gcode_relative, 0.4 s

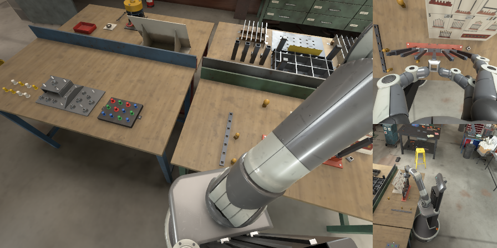R 248 -547 354, 14 -7 -99, -45 -89 0, 19, tips 0 -24 158, 30 94 177, 0 18 161, -30 93 177. Base. Head -10 58. Camera 8 145 890, 52 -9 -85, -17 -98 0

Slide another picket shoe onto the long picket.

G91 G1 X5.4 Y-1.8 Z-33.4 A1.9 B-3.4 C0.8 S3.9
